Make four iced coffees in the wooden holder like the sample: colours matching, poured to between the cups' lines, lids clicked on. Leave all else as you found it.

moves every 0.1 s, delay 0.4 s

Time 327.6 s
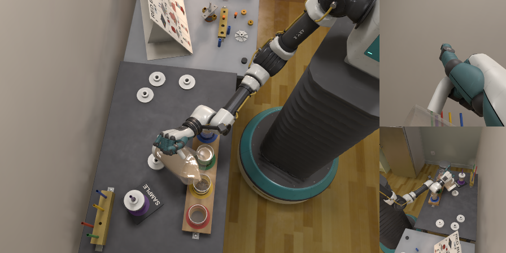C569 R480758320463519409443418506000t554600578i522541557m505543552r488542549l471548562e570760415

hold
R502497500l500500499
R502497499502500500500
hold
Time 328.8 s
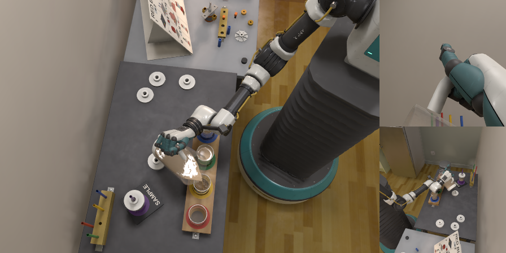C569 R481757319462520409445417505000t554600578i522541558m506543552r488542549l471546561e570760415

R501497500
hold
hold
hold
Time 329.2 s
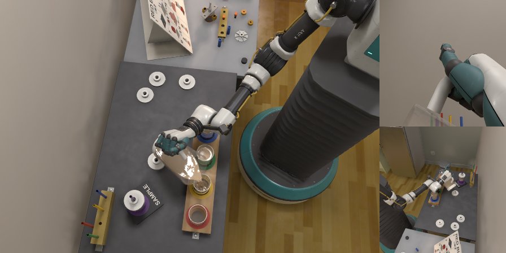C569 R481757319462521410446416503000t554600578i522541557m506543552r488542548l471546561e570760415

hold
hold
R502497501
hold
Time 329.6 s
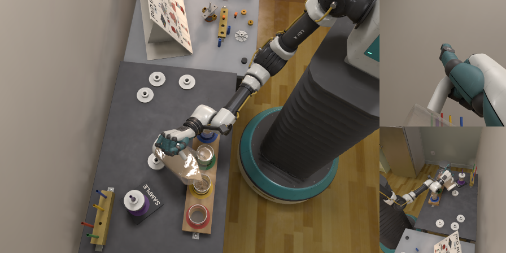C569 R481757319462521410446416503000t554600578i522541557m506543552r488542548l471546561e570760415

hold
hold
hold
hold
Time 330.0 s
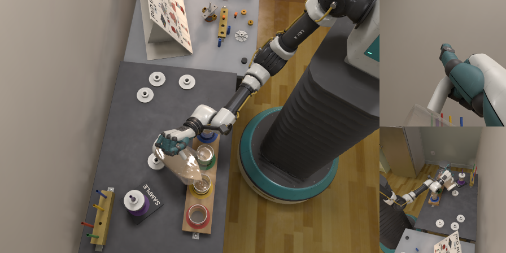C569 R481757319462521410446416503000t554600578i522541557m506543552r488542548l471546561e570760415

hold
hold
hold
hold
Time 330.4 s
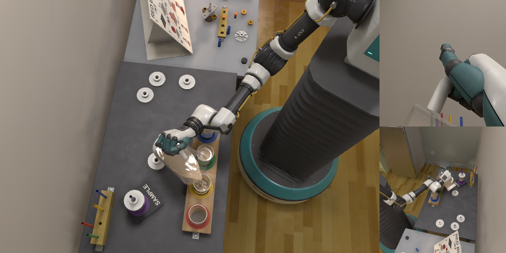C569 R482757319462521410446416503000t554600578i522541557m506543552r488542548l471546561e571760415

hold
hold
hold
hold
